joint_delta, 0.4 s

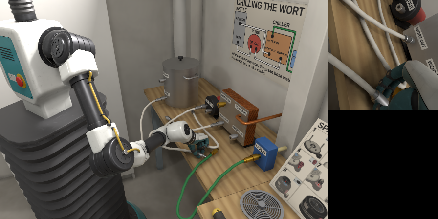R joints -27 37 103 8 -35 13, 334 -444 17, 8 -28 -96, 99 11 5, 14, tips 15 33 124, 23 61 125, 6 61 125, -9 40 59, -21 40 54. Torso joints 405. Base. Camera -386 -807 726, 69 52 -51, 58 -82 -5

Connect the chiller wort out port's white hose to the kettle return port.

R468527589449456575486t502526490i498487495m499487495r499501498l500502497 B500500500
